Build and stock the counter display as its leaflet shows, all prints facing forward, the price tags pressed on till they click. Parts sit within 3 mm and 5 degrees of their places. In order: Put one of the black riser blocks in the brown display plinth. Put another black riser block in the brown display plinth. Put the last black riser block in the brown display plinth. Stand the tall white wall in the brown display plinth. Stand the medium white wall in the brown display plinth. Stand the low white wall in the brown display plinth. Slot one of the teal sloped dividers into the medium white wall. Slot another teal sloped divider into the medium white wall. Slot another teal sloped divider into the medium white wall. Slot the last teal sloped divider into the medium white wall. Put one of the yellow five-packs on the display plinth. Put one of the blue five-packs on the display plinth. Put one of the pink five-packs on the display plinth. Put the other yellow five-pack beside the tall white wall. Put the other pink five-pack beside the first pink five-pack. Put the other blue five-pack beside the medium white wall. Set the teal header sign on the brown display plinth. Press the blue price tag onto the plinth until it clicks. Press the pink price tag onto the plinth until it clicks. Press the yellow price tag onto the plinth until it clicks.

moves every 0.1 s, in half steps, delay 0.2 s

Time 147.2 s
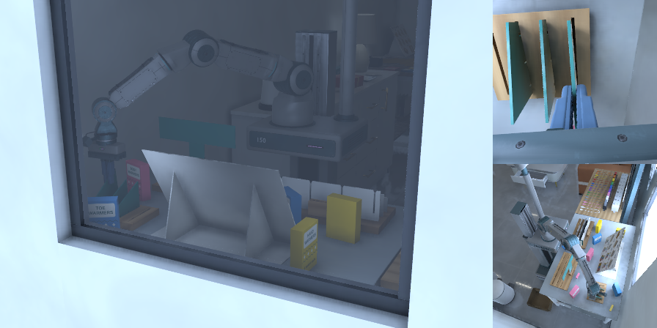C518 R393658719499600500408499539004e467560744

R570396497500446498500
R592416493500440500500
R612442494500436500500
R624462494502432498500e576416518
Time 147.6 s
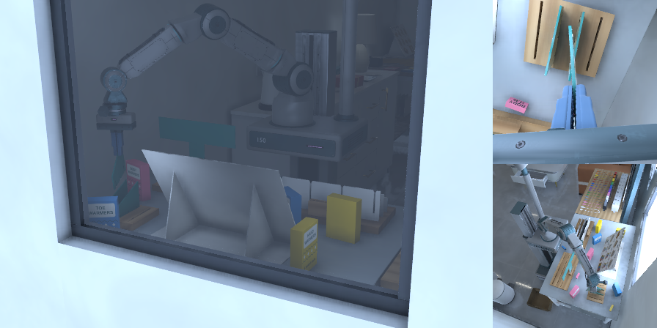C518 R405635719499600500400499506003e476539748

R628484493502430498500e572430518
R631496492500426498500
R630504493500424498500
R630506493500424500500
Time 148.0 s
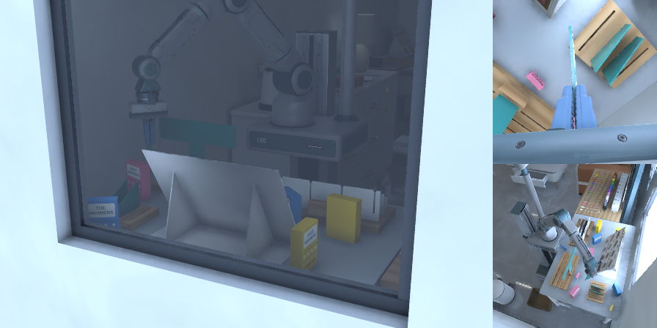C518 R430629717499600500410499457003e492521752

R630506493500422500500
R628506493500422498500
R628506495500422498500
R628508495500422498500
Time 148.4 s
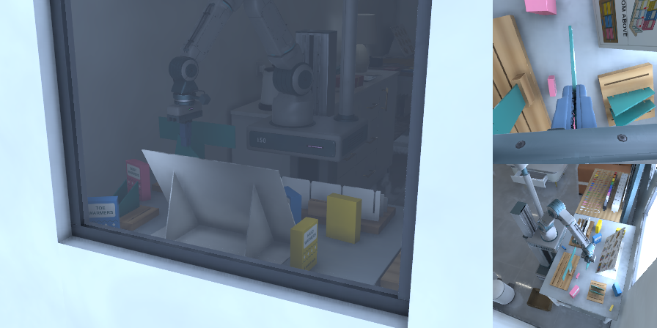C518 R458630715499600500448499415003e504511758

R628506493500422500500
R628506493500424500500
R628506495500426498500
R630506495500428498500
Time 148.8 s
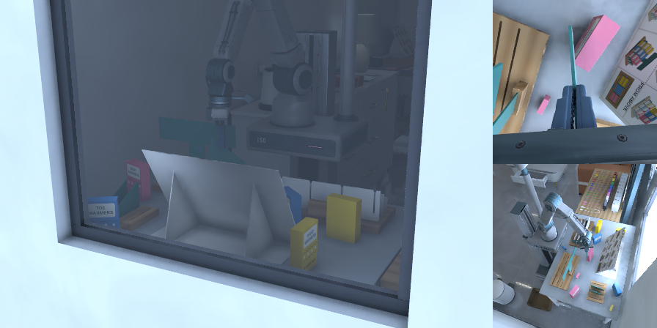C518 R486632714499600500503500400003e513505761

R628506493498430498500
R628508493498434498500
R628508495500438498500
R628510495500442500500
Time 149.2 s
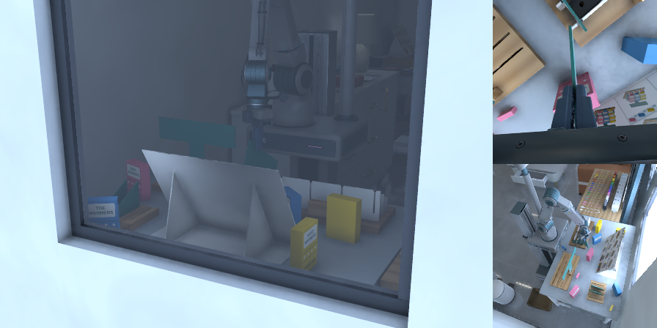C518 R513633712500600499554500416003e522502762

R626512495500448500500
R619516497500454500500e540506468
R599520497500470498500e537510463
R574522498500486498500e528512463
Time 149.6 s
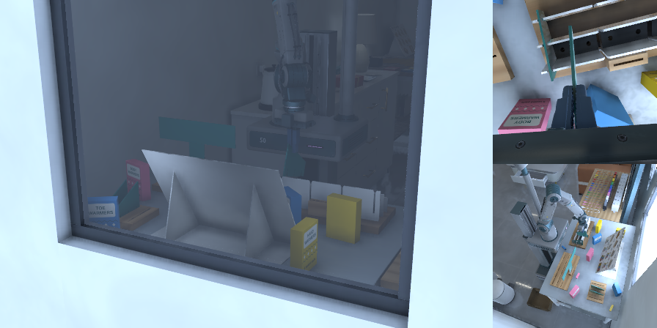C518 R541636711499600499583500445003e530502758

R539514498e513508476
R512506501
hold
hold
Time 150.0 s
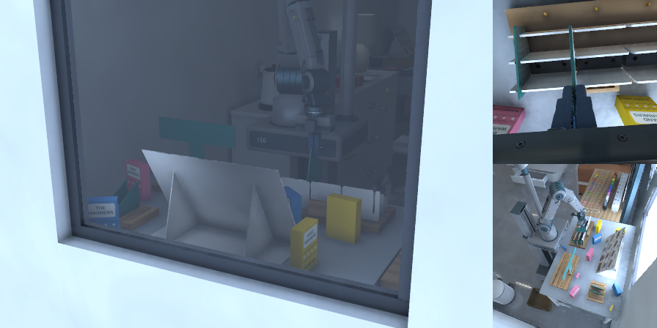C518 R554639711500600500589500454003e536504751

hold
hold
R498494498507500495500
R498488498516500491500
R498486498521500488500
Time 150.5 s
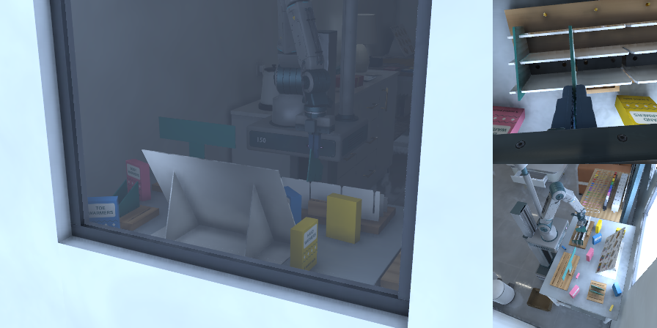C518 R554639711500600500589500454003e536504751

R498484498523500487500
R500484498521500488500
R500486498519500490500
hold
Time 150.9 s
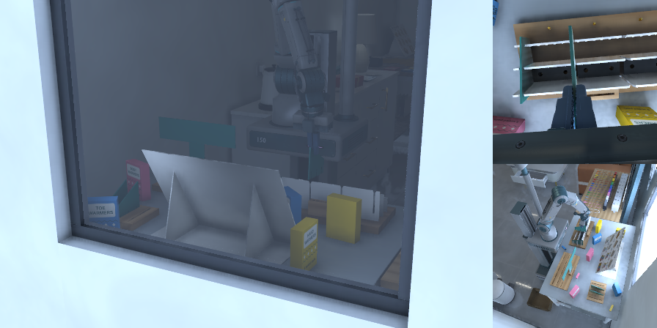C518 R553636710509598515588500453003e528507749

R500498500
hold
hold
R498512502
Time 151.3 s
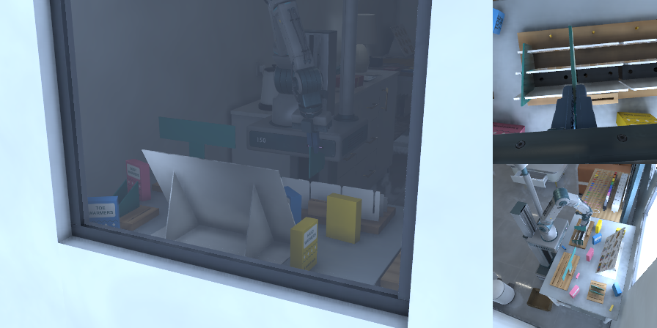C518 R553635710512597521588499453003e525508747

R498524502
R500530502
R500532500
R500540500500498500500
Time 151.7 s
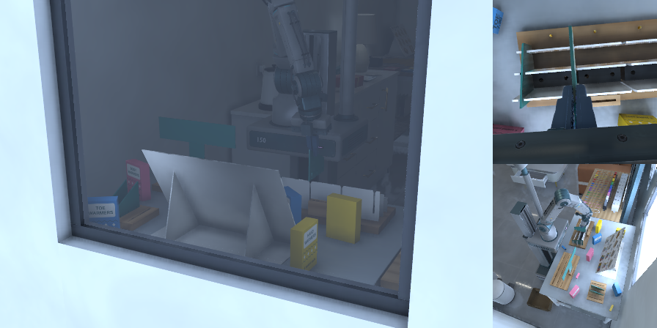C518 R553638710512597521588500453003e524510745

R500546500
R500550500
R500550500
R500544500
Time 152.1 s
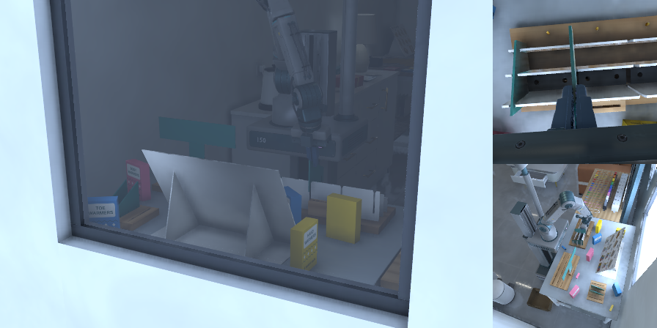C518 R553647711512597522589500454003e523514738

R500536500
R500530500
R500526500
R500524500
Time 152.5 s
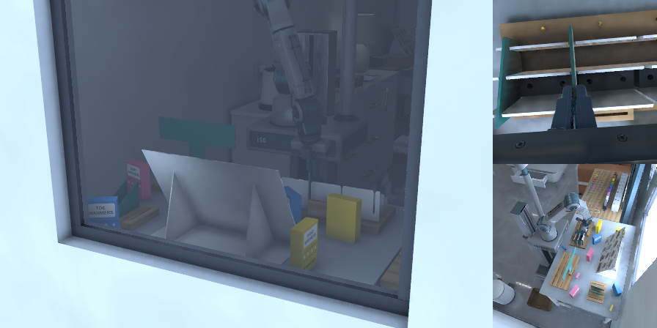C518 R553656711512597522589500454003e523520730

R500524502
hold
R500504500
R500500500
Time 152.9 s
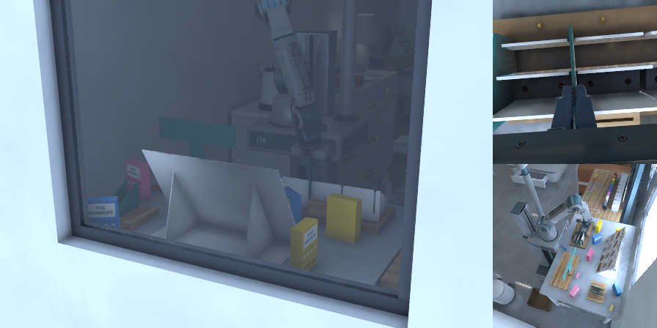C518 R553661711512597522589499454003e523524726

hold
R500500500500500500512
hold
hold
hold
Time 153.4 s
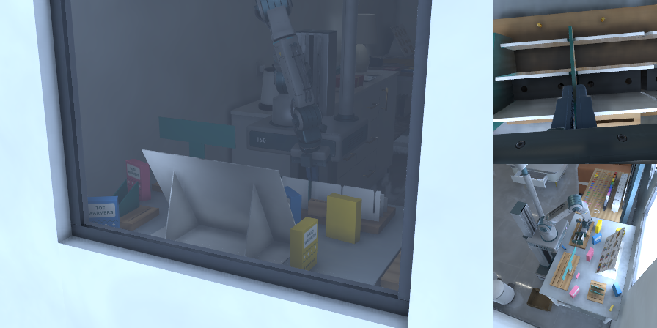C518 R553661710512597522589500454007e524525726

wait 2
R500476500
R496452501500502500500
R471436502500510502500
R443434500500522502500e476452571
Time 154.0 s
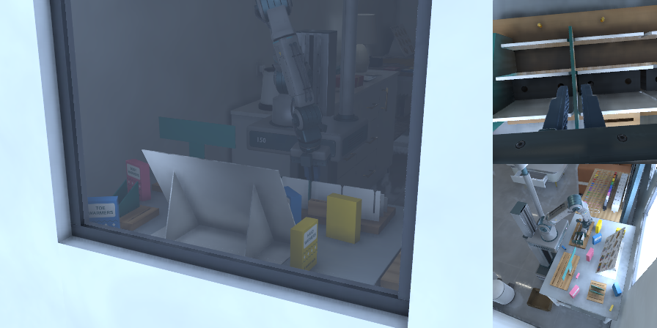C518 R553660710512597522589500454015e523523727

R412452499498538502500e464462570
R389474501498554502507e456476560
R377492500498566502500e453488547
R375500500497572503500e455494539
